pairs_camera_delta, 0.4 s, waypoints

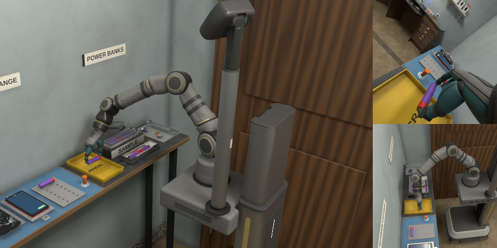R -375 136 1729, -8 91 40, -56 29 -77, 40, tips 13 3 105, 12 75 106, 6 37 54. Base. Camera 953, 5 -90 -43

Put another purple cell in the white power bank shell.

position x=+99 y=-37 z=+95 rotation rx=-1.7 ry=-0.1 rz=+0.5 grip=-15 thumb thumb_x=+0 thumb_y=+20 thumb_z=-1 index index_x=+2 index_y=-20 index_z=-1 middle middle_x=+0 middle_y=+0 middle_z=+0 | base forward=+0 left=+0 turn_left=+0.0
